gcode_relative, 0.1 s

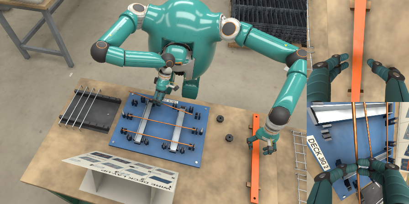R 364 -35 86, 41 -8 -91, 89 -17 42, 0, tips 0 -10 130, 12 7 131, -12 7 131. L 486 465 58, 16 0 -99, 0 -100 0, 44, tips 0 31 145, 12 -30 147, -12 -30 147. Base. Camera 1001 147 1045, -54 -18 -82, -26 96 -4

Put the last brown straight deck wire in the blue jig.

T1 G91 G1 X-2.0 Y8.8 Z-7.0 A0.2 B0.2 C2.9 S0.0
T1 M100 (thumb) 0.0 1.0 -1.0
T2 G91 G1 X0.0 Y0.0 Z0.0 A0.0 B0.0 C0.0 S43.7
